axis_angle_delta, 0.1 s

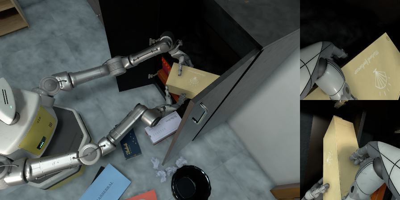R 758 413 557, -3 100 6, 84 6 -55, 103, tips 9 -10 133, 25 112 135, 7 107 136, -11 113 131. L 799 557 555, 41 -78 -47, -57 -62 53, 104, tips 8 13 132, 25 -109 136, 6 -109 136, -11 -113 131. Camera 735 -185 1608, -9 43 -90, 97 25 2

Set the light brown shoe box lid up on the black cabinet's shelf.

right position: -1.2 0.8 0.1; rotation: 0.55 0.13 0.83 2.8; gripper: 10.4; thumb: 0.0 0.0 0.0; index: 0.0 0.0 0.0; middle: -0.4 1.0 0.1; ring: 0.0 0.0 0.0
left position: 0.2 -1.0 -0.5; rotation: -0.74 0.10 -0.67 2.1; gripper: 9.0; thumb: 0.1 -0.9 0.2; index: -0.1 1.1 0.2; middle: 0.0 0.8 0.2; ring: 0.0 0.0 0.0
